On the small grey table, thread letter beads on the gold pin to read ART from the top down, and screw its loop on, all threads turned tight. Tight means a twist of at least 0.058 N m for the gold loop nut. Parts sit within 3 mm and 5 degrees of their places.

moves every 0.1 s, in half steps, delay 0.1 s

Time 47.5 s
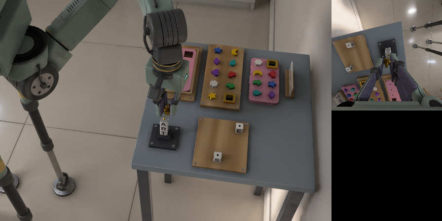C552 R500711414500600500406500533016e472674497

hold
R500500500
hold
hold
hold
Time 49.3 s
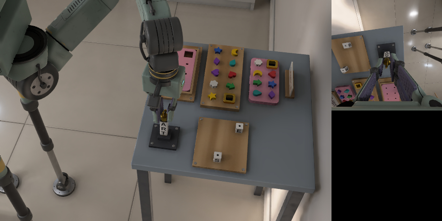C552 R498714412500600500404500528016e473674496

R500500500
hold
hold
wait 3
R500500500500542500500
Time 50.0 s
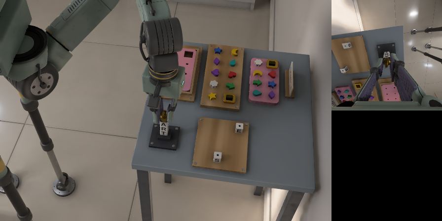C552 R498715412500600500404500528016e473674496

R500500500500586500500
R500500500500602500500
R500500500502604500500e522530493
R500500500502604500500e510512496
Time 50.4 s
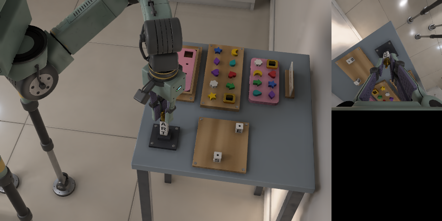C552 R498715412500600499430501571016e479683496

R500500500500606500500e502502498
R500500500500606500500e502504500
R500500500500606500500e502504500
R500500500500604500500e496494500
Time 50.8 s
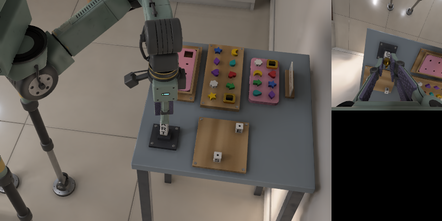C552 R498715412500600500501500600016e480684495

R500500500500606500500e500500500
R500500500500604500500e502502500
R500500500502606500500e500496498
R500500500500606500500e500500500
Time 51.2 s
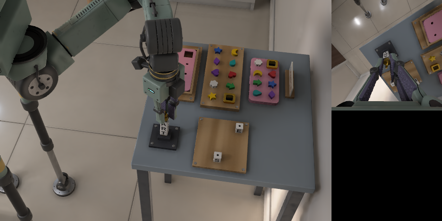C552 R498715412500600500571500571016e480685495

R500500500500604500500e500502502
R500500500500604500500e498498502
R500500500500606498500e498498502
R500500500500606498500e498498502
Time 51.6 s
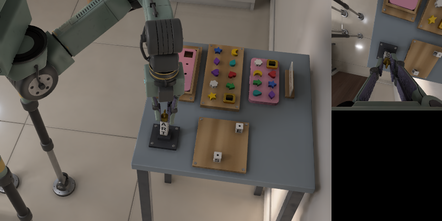C552 R498715412500600500600500500016e480684495

R500500500500606500500e498498500
R500500500500606500500e504506498
R500500500500604500500e502502500
R500500500500604500500e496494502
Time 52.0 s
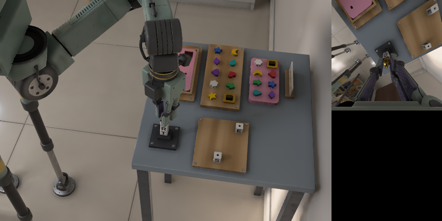C552 R498715412500600500570500428016e480685495

R500500500500604500500e500500500
R500500500500604500500e500500500
R500500500500604500500e502504500
R500500500500606500500e502504500
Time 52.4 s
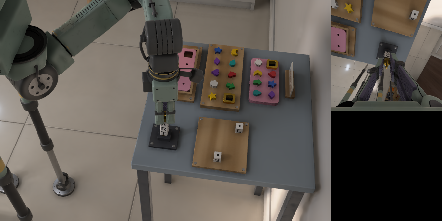C552 R498715412500600500500500400016e480684495

R500500500500608500500e496496502
R500500500500606500500e504508500
R500500500500596500500e518528493
R500500500500562500500
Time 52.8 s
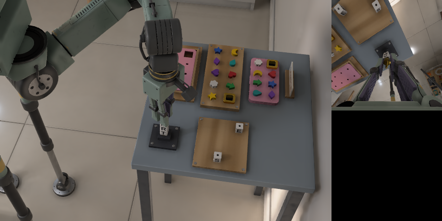C552 R498715412500600500429500430016e481685495

hold
hold
hold
R500500500500500500510
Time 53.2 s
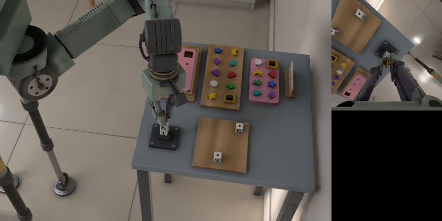C552 R498715412500600500413500451016e483689494

hold
hold
hold
hold
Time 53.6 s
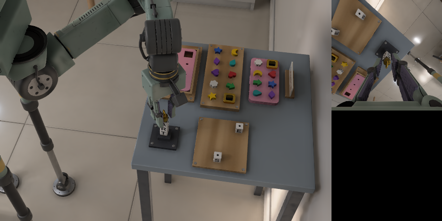C552 R498715412500600500412500452026e483689494

hold
R500500500500476500500
R500500500500434500500e480468507
R500498500500402500500e468450511
R500498500500394500500e462442510
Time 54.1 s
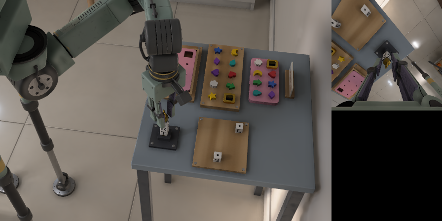C552 R498715412500600500426500433026e481686495

R500500500500390500500
R500500500500392500500e480474505
R500500500498390500500e498498502
R502500500498390500500e496496502
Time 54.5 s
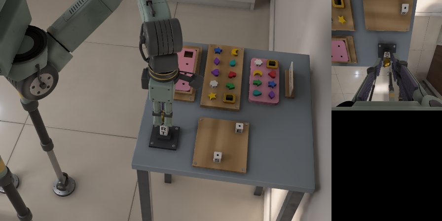C552 R498715412500600501496501400026e475676496

R500500500500390500500e496494500
R500500500500392500500e502502500
R500500500500392500500e504504500
R500500500500390500500e500500500
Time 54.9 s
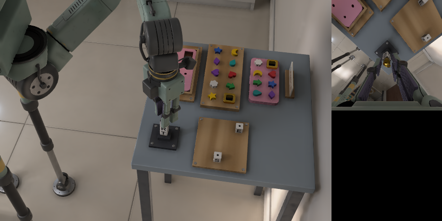C552 R498715412500600500570500428026e474676496

R500500500500390500500e500502500
R500500500500392500500e504508500
R500500500500390500500e498496500
R500500500500392500500e496494500
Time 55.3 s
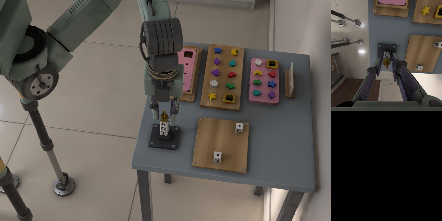C552 R498715412500600500600500491026e475676496

R500500500500390500500e502502500
R500500500498390500500e504506500
R500500500498394500500e498500502
R500500500500392500500e500502500
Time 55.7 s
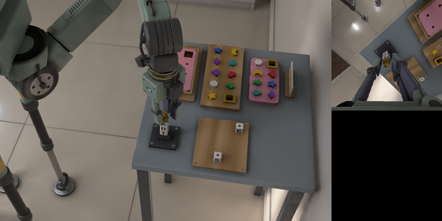C552 R498715412500600500568500574026e475676496

R500500500500392502500e500498498
R500500500500390502500e496494500
R500500500500390500500e498498500
R500500500500394500500e504506500
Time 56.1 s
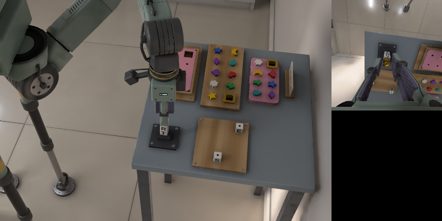C552 R498715412500600500493500600026e474675496

R500500500500390500500e504506500
R500500500500390500500e498496500
R500500500500410500500
R500500500500436500500e490484500
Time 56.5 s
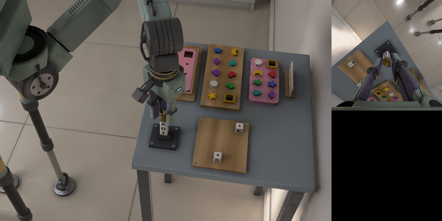C552 R498715412500600500423500563026e474676496

R500500500500464500500e500500500
R500500500500486500500
hold
hold
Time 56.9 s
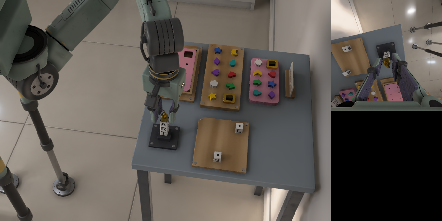C552 R498715412500600500407500536026e473674496

R500500500500500500484
hold
hold
hold
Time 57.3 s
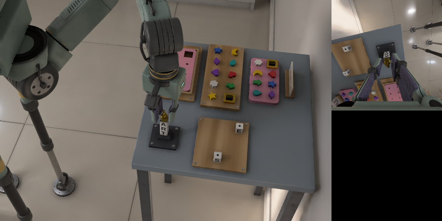C552 R498715412500600500407500536021e473674496

hold
hold
R500500500500500500493
R500500500500500500504
hold
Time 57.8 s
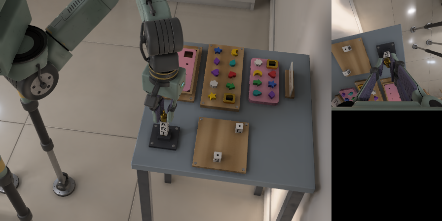C552 R498715412500600500407500536016e473674496

hold
hold
hold
R500500500500546500500
R500500500500592500500
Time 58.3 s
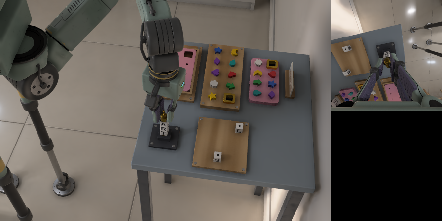C552 R498715412500600500408500539016e473674496

R500502500500612500500
R500502500500610500500e524534493
R500500500500612500500e508510496
R500500500502610500500e500498498
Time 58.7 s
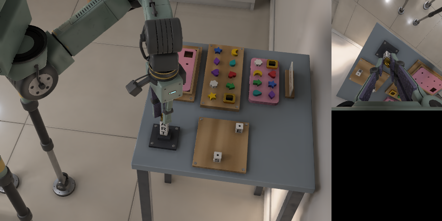C552 R498715412500600499466500594016e480684495

R500500500502612500500e500498498
R500500500500612500500e502502500
R500500500500612500500e500500500
R500500500500610500500e494492502
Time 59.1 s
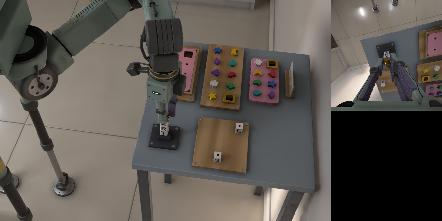C552 R498715412500600500546501589016e480684495

R500500500500612498500e500502500
R500500502500612498500e504506500
R500500500500612500500e498496500
R500500500502612500500e502500498
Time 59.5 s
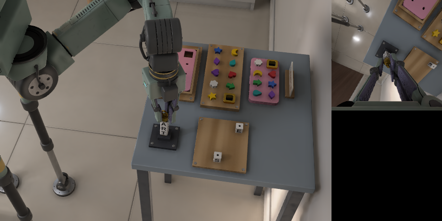C552 R498715412500600500597500525016e480685495

R500500500500610498500e504504496
R500500500500610500500e498498502
R500500500500612500500e494492502
R500500500500612500500e502502500
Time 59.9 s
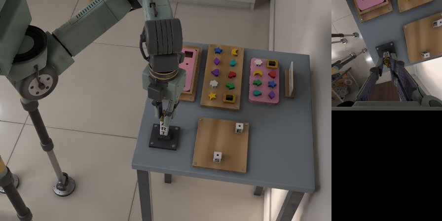C552 R498715412500600500584500445016e480685495

R500500500500612500500e502504500
R500500500500612500500e498498502
R500500500500612500500e498498502
R500500500500610500500e500500502
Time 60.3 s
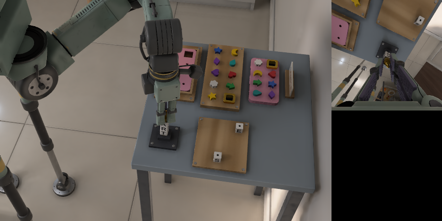C552 R498715412500600500516500401016e480684495

R500500500500612500500e500502500
R500500500500610500500e504510500
R500500500500610500500e502504500
R500500500500604500500e508512498
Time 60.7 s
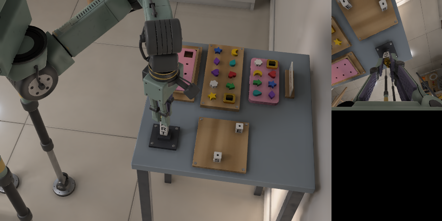C552 R498715412500600500438500422016e481685495

R500500500500566500500
R500500500500524500500
hold
hold
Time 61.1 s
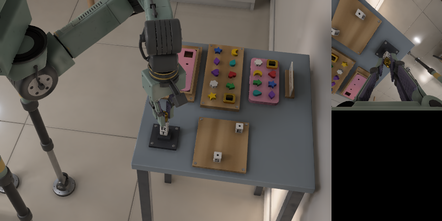C552 R498715412500600500412500452016e482687494

R500500500500500500510
hold
hold
hold
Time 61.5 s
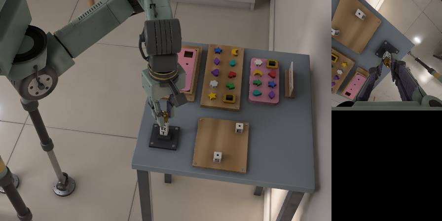C552 R498715412500600500412500452023e482687494

R500500500500492500500
R500500500500454500500e484474507
R500500500500412500500e470454511
R500500500498392500500e462446512
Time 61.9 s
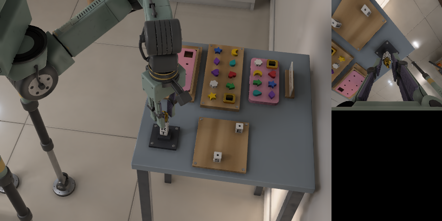C552 R498715412500600500426501433026e481685495

R502500500498390500500
R500500500500390500500e482474503
R500500500500390502500e498496500
R500500500498388500500e504506500
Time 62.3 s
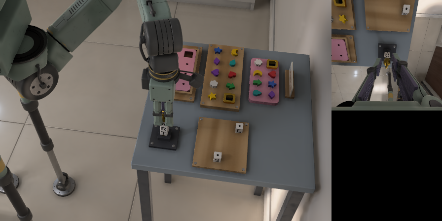C552 R498715412500600500500500400026e475676496

R500500500500390500500e496496502
R500500500500388500500e496494500
R500500500500390500500e500500500
R500500500500388500500e500500500
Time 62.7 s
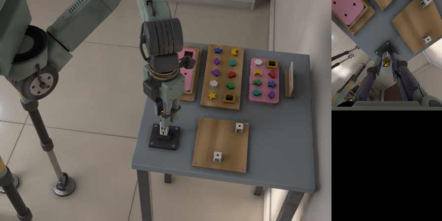C552 R498715412500600500573500432026e474675496

R500500500500390500500e498498500
R500500500500390500500e502504500
R500500500500388500500e504506500
R500500500500390500500e502502500
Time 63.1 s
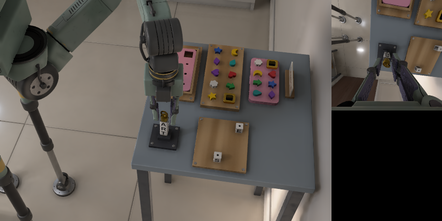C552 R498715412500600500600500508026e474676496

R500500500500388500500e500498500
R500500500500388500500e502504500
R500500500500388500500e504506500
R500500500498392500500e496494500
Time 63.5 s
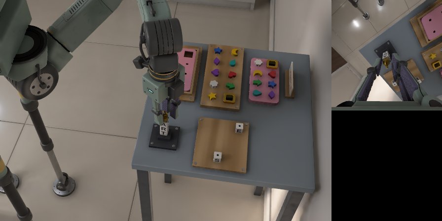C552 R498715412500600500560500580026e475676496

R500500500500390500500e494494502
R500500500500386500500e500500500
R500500498500394500500e498498500
R500500500500418500500e500500500
